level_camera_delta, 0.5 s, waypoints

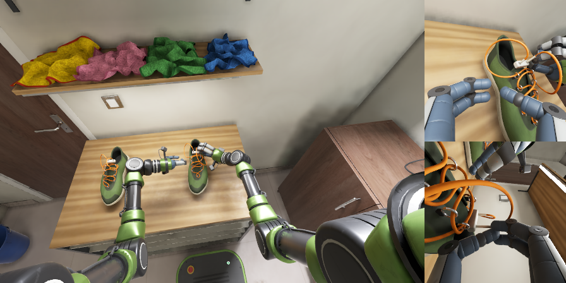R -74 753 523, -91 -7 41, -1 -98 -19, 0, tips 0 -2 129, 12 2 131, -12 4 130. L -163 796 476, 47 64 62, 88 -34 -32, 13, tips 0 16 129, 12 -14 131, -12 -14 131. Base. Camera 1785, 0 80 60, 100 0 0

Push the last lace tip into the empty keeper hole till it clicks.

R500503500t500505497i500494497m500497498 L500500500500500500501t500500500i500500500m500500500 B500500500
